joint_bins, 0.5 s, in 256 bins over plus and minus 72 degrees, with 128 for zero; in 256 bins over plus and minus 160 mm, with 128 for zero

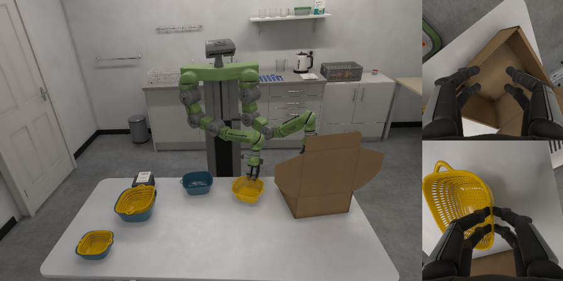R joints -54 15 57 27 126 117 38, 449 201 84, 24 -10 -97, -88 41 -26, 0, tips 18 -8 146, 18 4 146, -18 6 146, -18 -7 146. L joints 46 3 59 67 72 -160 -99, 422 549 200, 15 14 -98, 55 81 20, 45, tips 19 31 147, 18 -30 147, -18 -30 146, -18 31 146. Torso joints 660. Base. Camera 1840 119 1102, -88 -10 -47, -8 100 -6

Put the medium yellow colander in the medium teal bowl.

129 131 151 119 112 153 104 0 128 130 127 128 128 128 128 128 128 128 129 127 128 128 128 128 128 128 128 92 128 128 128 128 128 128 128 128 128 128 128 128 128 128 128 128
